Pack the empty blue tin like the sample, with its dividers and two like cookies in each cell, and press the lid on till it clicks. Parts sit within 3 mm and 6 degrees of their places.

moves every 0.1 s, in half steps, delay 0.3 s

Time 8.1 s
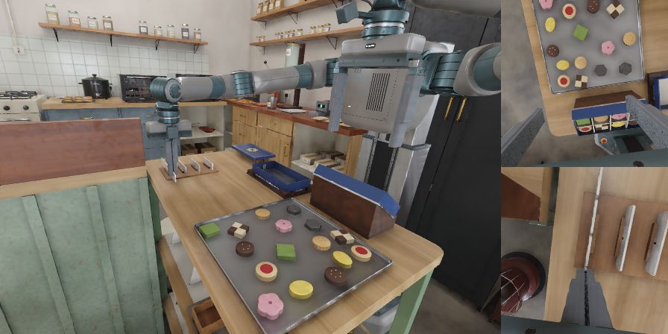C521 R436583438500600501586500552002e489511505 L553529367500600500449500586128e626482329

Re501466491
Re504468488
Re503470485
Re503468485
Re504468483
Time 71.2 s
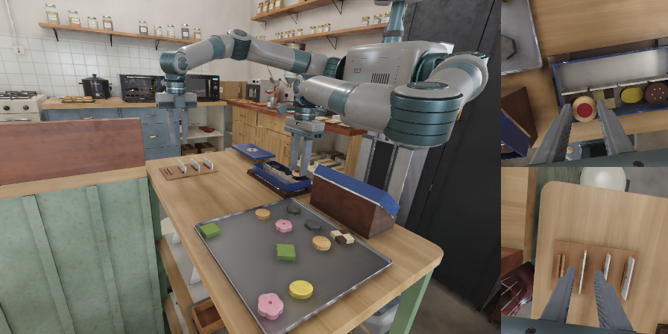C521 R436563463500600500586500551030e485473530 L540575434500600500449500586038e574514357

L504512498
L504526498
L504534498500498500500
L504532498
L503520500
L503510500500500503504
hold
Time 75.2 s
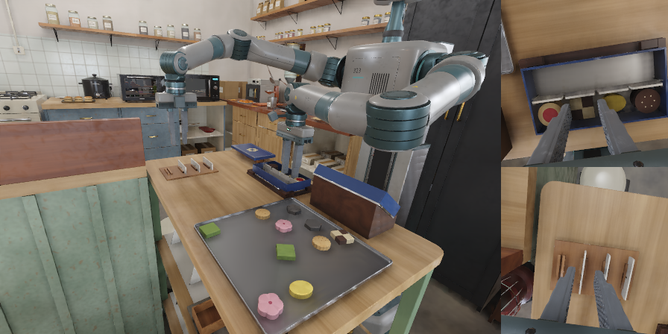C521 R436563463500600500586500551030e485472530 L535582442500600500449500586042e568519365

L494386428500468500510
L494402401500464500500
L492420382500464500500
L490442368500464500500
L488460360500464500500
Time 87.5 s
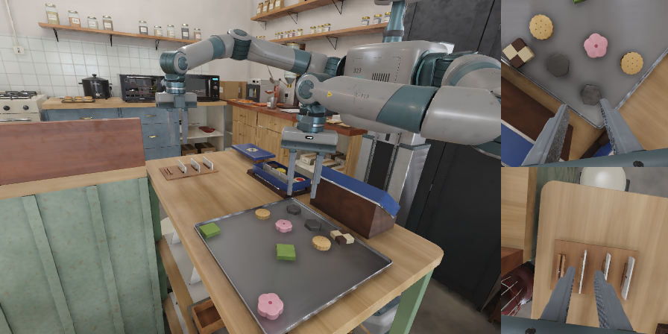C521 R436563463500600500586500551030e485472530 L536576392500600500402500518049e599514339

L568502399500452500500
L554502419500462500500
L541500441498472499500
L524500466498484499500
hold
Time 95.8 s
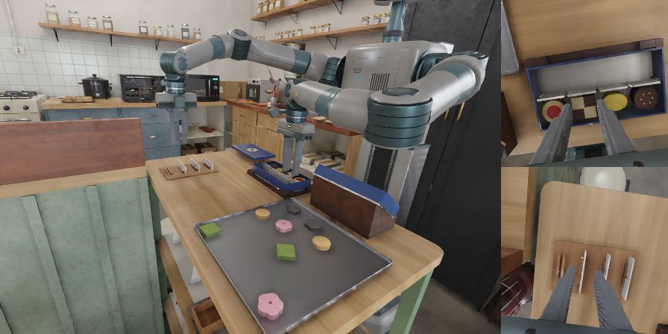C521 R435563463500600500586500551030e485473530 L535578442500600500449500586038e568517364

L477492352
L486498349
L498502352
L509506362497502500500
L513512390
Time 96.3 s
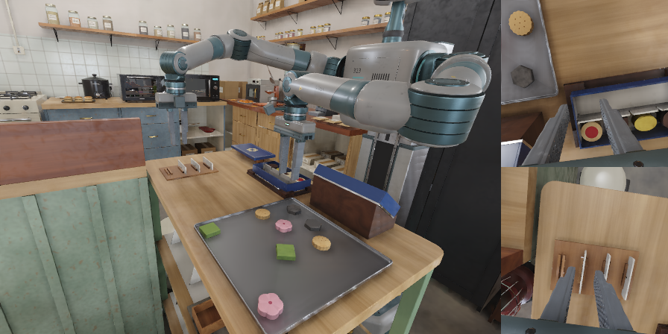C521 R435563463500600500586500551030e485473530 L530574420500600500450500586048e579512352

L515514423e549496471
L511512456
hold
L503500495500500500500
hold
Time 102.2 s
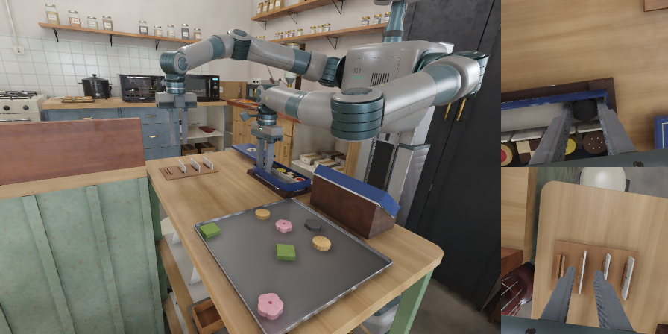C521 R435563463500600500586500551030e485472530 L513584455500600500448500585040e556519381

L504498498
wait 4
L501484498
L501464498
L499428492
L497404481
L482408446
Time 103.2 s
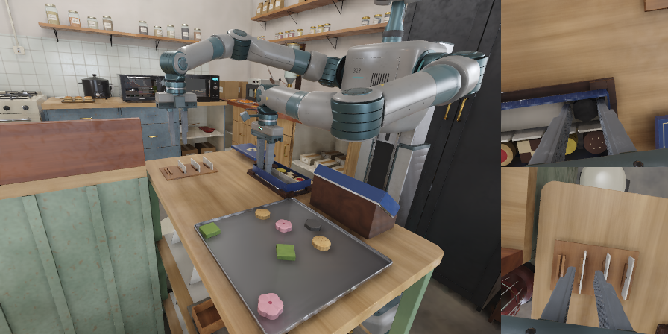C521 R435563463500600500586500551030e485472530 L513584454500600500448500585040e556519381

L468430409500498500510
L455460379
L449478367501496498500
L448490361e539482444
L446494360500496500500
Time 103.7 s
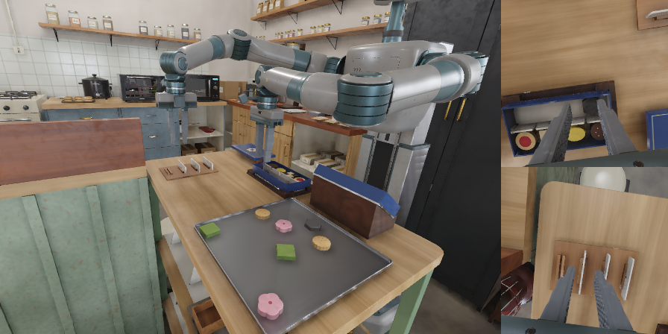C521 R436563463500600500586500551030e485472530 L511569448500600499448500585044e557510377

L448496358
L448498358499496502500
L448498358
L446498360499496502500
L446498360
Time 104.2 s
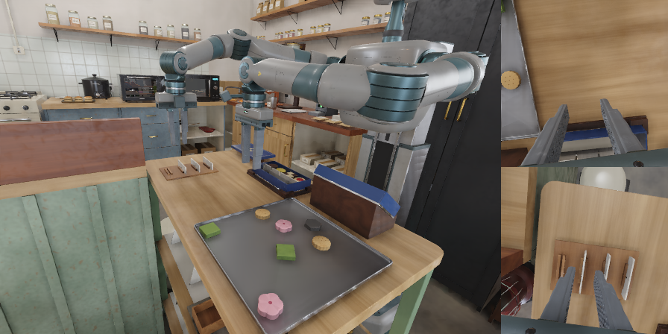C521 R435563463500600500586500551030e485472530 L500567421501600500446500584050e564506366

L446498360499496502500
L446500360e497486505
L448506361499496502500e484484516
L451524371e476496527
L457540387
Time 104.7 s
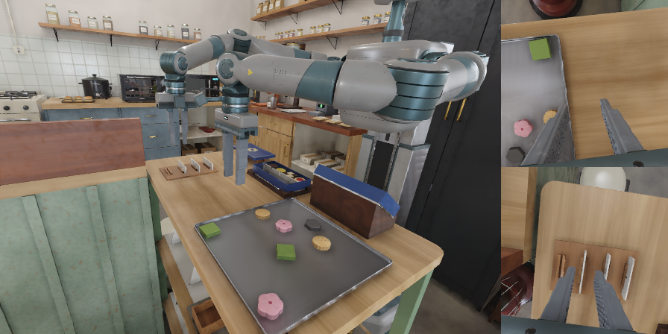C521 R436563463500600500586500551030e485472530 L490567396501600501444500583050e568504362

L471550419496498502500
L483548454496498502500
L495534479
hold
hold
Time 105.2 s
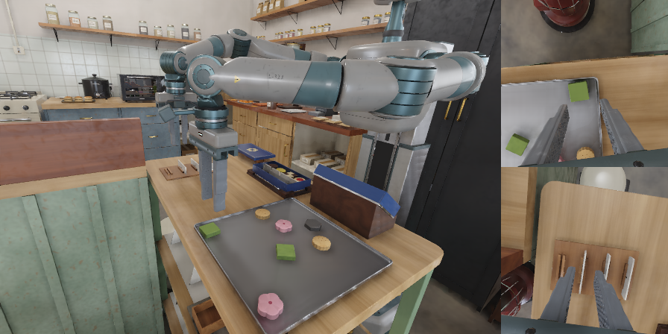C521 R436563463500600500586500551030e485472530 L479571370501600501443499582050e564504365

hold
hold
hold
hold
L503498502
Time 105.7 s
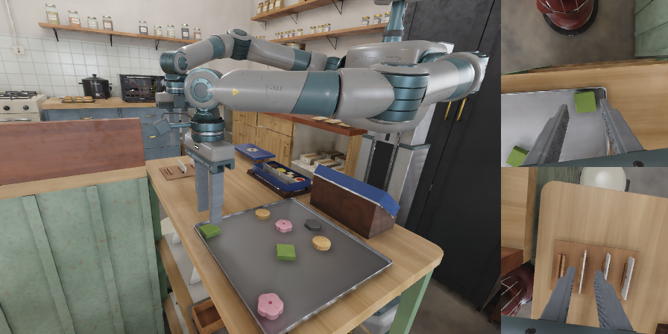C521 R436563463500600500586500551030e485472530 L478576366500600500442500581050e564506366

L502498504
hold
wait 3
L506520502
L506540502
L507552500
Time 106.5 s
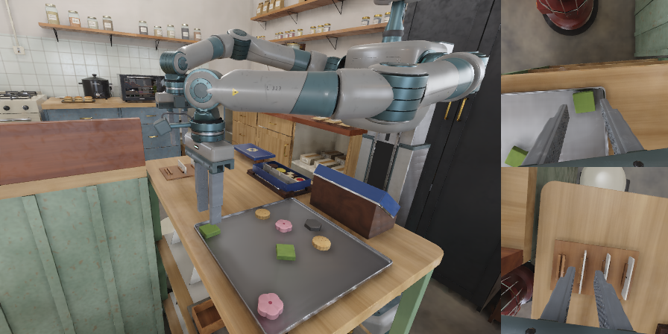C521 R436563463500600500586500551030e485472530 L477577366500600500442500581050e563506367

L503548500
L503532500
hold
hold
hold
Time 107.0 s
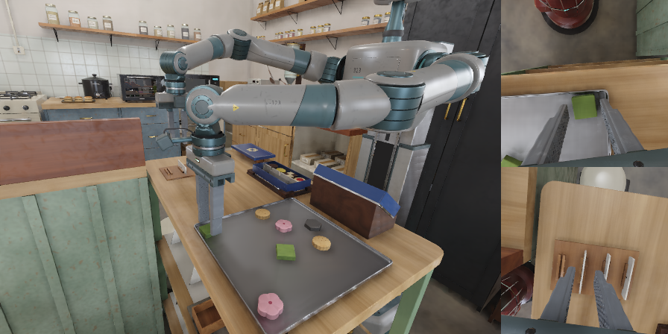C521 R435563463500600500586500551030e485472530 L478584366500600500442500581050e564510367

L504498501500500500485
hold
hold
hold
hold
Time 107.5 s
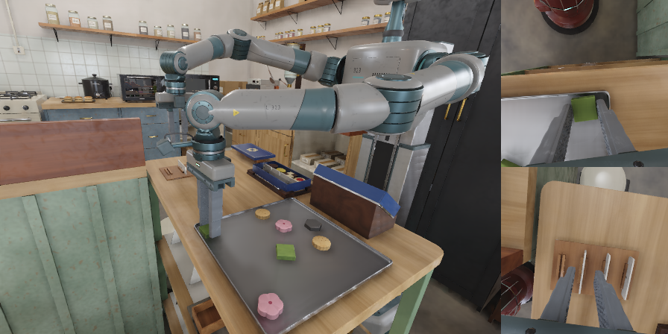C521 R436563463500600500586500551030e485472530 L478586366500600500442500581036e564511368

hold
L502482501
L505462503
L515434518
L532418535e519462469
L556430566500502500500e540472453
L579452589500504500500e545490449
L595478608e549504451
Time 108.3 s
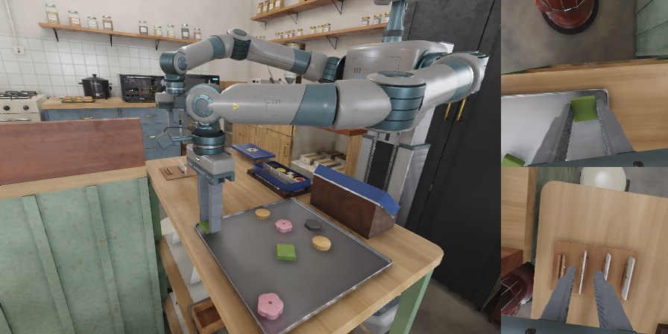C521 R435563463500600500586500551030e485472530 L478582367500600500442500581036e564509366

L601492614501504498500
L603498618503504500500
L603500621504506498500
L603498621
L603500621502504497500e508514496
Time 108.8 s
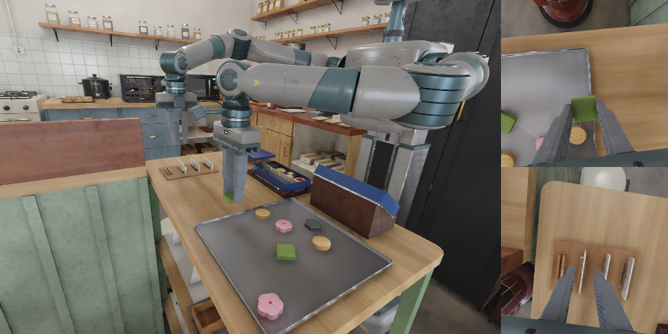C521 R436563463500600500586500551030e485472530 L492572383499600499443501582036e573506356

L602500620501504498500
L602502620501504498500
L601504617501504498500
L594506610502504497500
L576512587
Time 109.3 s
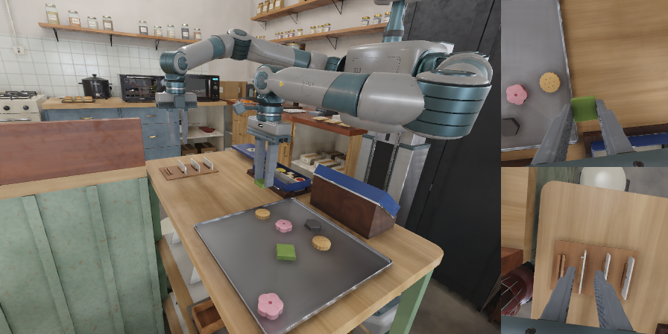C521 R436563463500600500586500551030e485472530 L512572406499600499446500584036e578509352

L554516562
L531514536501502498500
hold
hold
hold
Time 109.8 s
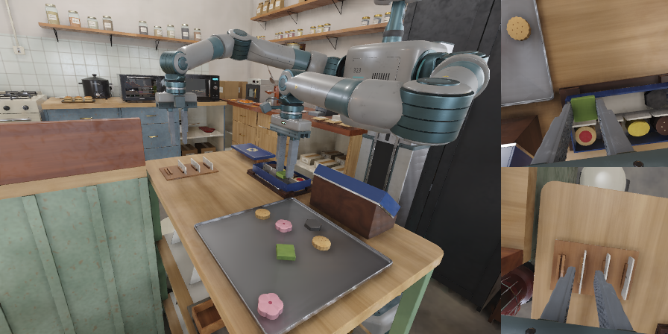C521 R436563463500600500586500551030e485472530 L527573425499600499448500585036e575513356

hold
hold
hold
L503500500
hold
L501500498
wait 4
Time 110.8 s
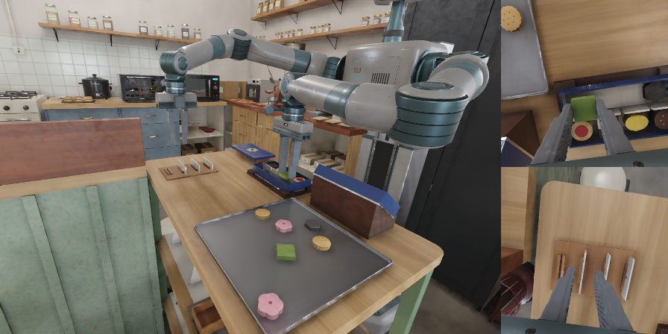C521 R436563463500600500586500551030e485472530 L530575428500600500448500586036e575514356

L503520500
L504540498
L504552498
L506548499
L503532500
L504516501500500500504
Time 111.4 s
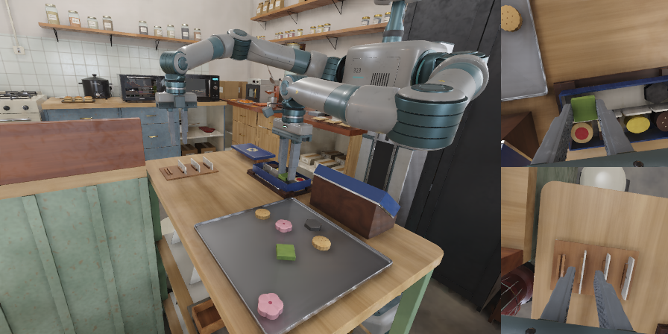C521 R436563463500600500586500551030e485472530 L530577428500600500448500586036e575516356

hold
hold
hold
hold
hold
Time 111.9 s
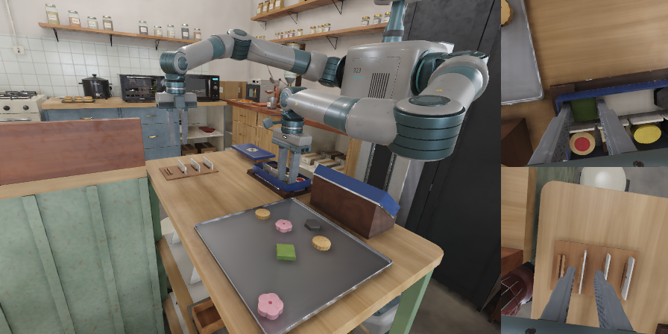C521 R436563463500600500586500551030e485472530 L530584427500600500448500586040e576520357

L502478501
L499462504
L487464522e474474516
L472480547
L457500568
L452514579
L461524566
L474528548
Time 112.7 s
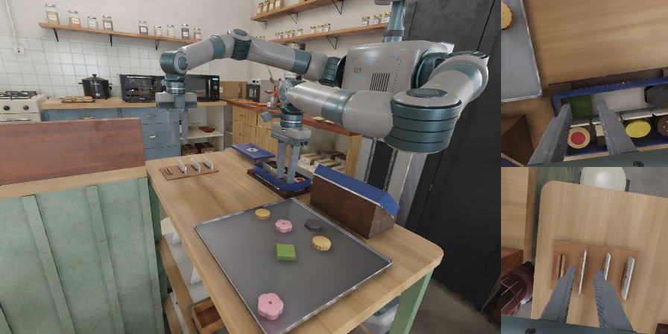C521 R436563463500600500586500551030e485472530 L528580430500600500448500586040e573517358

L480520540
L480512540
L483504532
L492500514
L516498477
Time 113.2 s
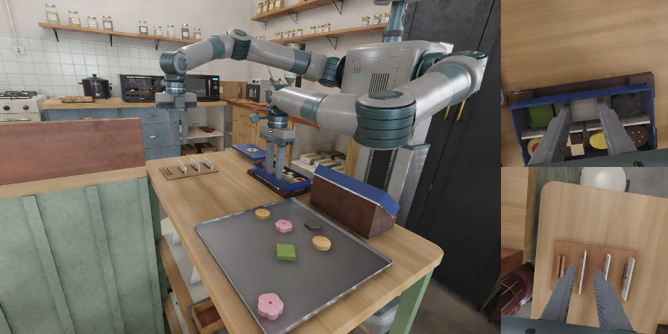C521 R435563463500600500586500551030e485472530 L521584442501600499448501586040e564519370

L536498445
L542498437
L535498446
L521498470
hold
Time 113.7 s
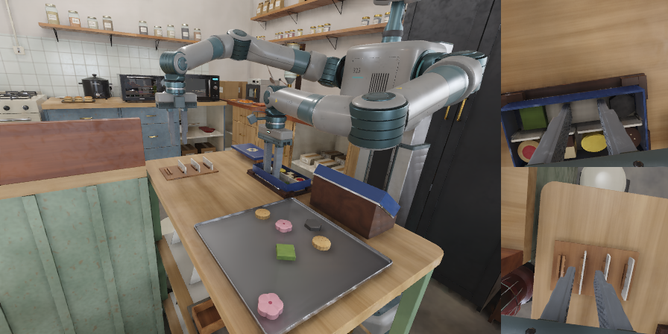C521 R435563463500600500586500551030e485472530 L520585443500600499448501586040e564520370

hold
hold
hold
hold
L503486500
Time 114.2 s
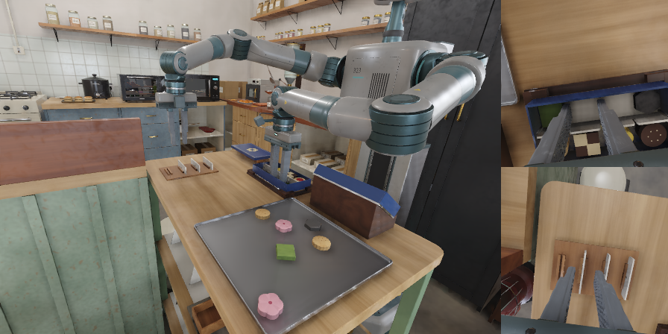C521 R435563463500600500586500551030e485472530 L524585436500600500448500586040e569520364

L503468500
L502436497
L502412490e495446489
L501410457500496500500e513442470
L499424421500494500512e535444449
L497450388500490500500
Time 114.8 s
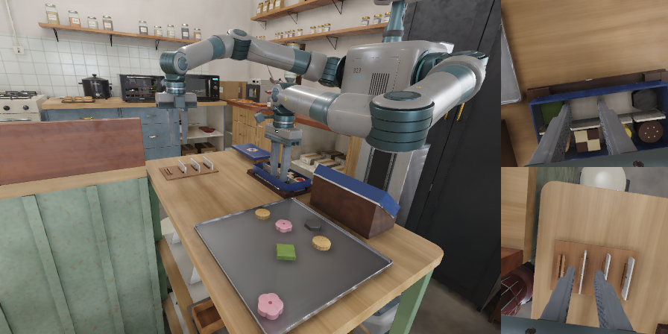C521 R435563463500600500586500551030e485472530 L524581436500600500448500586040e568518364

L497472371500490500500
L497486364500490500500
L497494361500490500500
L497496361500490500500
L497498361500490500500
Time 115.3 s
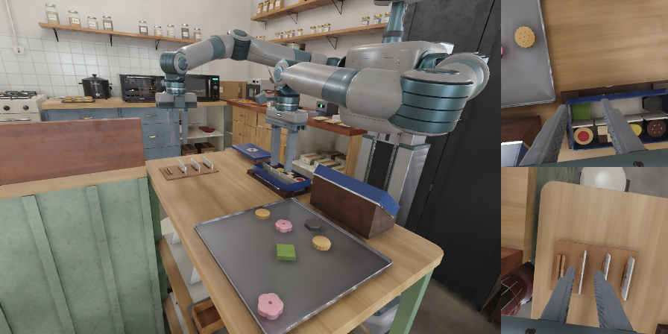C521 R436563463500600500586500551030e485473530 L524567421500600500445500583052e575508354

L497504361500490500500
L496512363497492500500
L497528376497492500500
L497542393497492500500e541510480
L498548426499492502500
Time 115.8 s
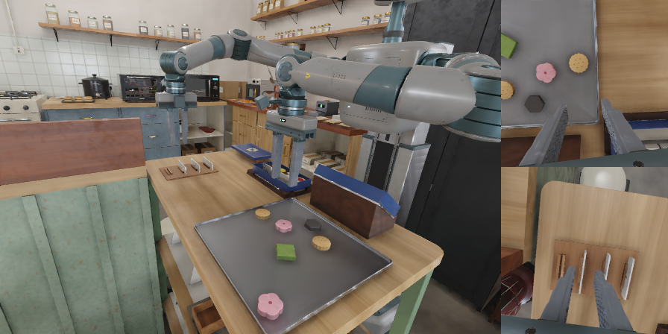C521 R436563463500600500586500551030e485473530 L522567393500600501439500579052e590507343

L499544456
L501530481
L502514494
hold
hold
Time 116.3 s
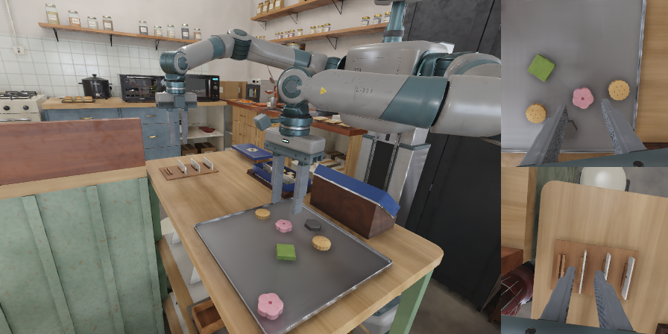C521 R436563463500600500586500551030e485472530 L521575374500600500435500576052e599509338

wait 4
L500498503
hold
hold
hold
L500518503500498500500
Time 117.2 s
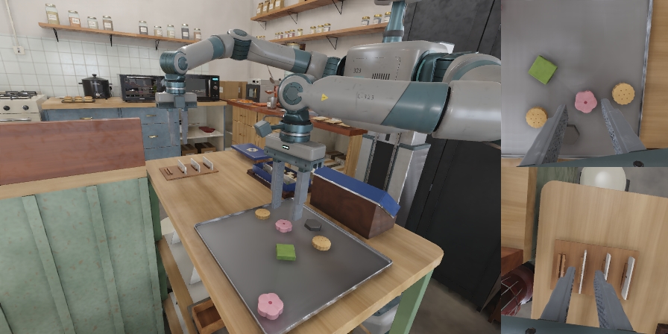C521 R436563463500600500586500551030e485472530 L521577373500600500435500576052e600510338

L500538503500496500500
L502550504
L502546501
L502532501
hold
hold
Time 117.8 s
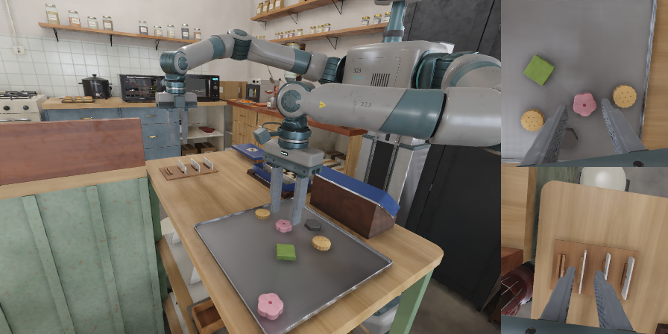C521 R436563463500600500586500551030e485472530 L521581373500600500434500575052e599513339

hold
L503498502500500500485
hold
hold
L502498501
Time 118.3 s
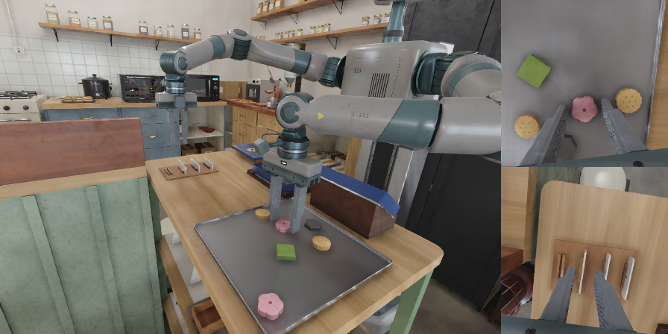C521 R436563463500600500586500551030e485472530 L521585373500600500434500575052e599515339

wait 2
L502484501
L502468504
L501440516500502500500
L499424536500504500500
L498430572500506500500
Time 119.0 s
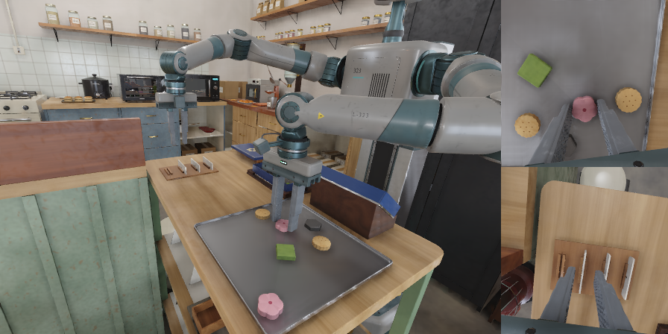C521 R436563463500600500586500551030e485472530 L521585373500600500434500575040e599515339

L497450605500508500500e444480527
L497472630500510500500
L496484639500510500500
L496492641500510500500
L496496641501510498500
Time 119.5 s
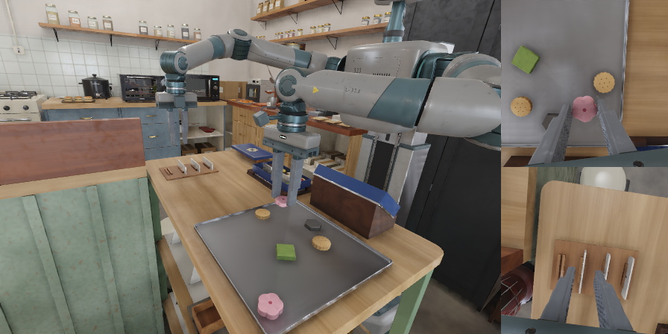C521 R436563463500600500586500551030e485472530 L521573385499600500436500577040e595510340

L496498641501510498500
L497498644501510498500
L497500644500510500500e418508575
L498500643500510500500e418506582
L497504637500510500500e424508584
